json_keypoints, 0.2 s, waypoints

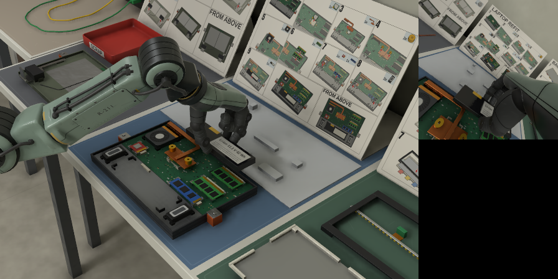R 627 -46 63, 3 0 -100, 93 37 3, 40, tips 19 27 148, 31 86 150, 8 86 150, -14 51 68. Base. Camera 351 -1024 790, 21 79 -58, 96 -27 -3
{"arm": {"points": [623.3, -45.5, 182.7, 599.5, -56.7, 61.8, 655.4, -34.5, 63.7], "thumb": [19.5, 26.8, 148.4], "index": [31.1, 85.9, 149.9], "middle": [8.0, 86.1, 149.6], "ring": [-13.7, 51.4, 67.6]}, "base": [0.0, 0.0, 0.000]}

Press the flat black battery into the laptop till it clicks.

{"arm": {"points": [574.7, -54.7, 182.6, 556.2, -63.2, 62.2, 598.2, -46.4, 63.1], "thumb": [21.5, 51.8, 141.6], "index": [29.7, 72.3, 147.0], "middle": [7.4, 73.5, 145.7], "ring": [-13.6, 51.0, 67.9]}}
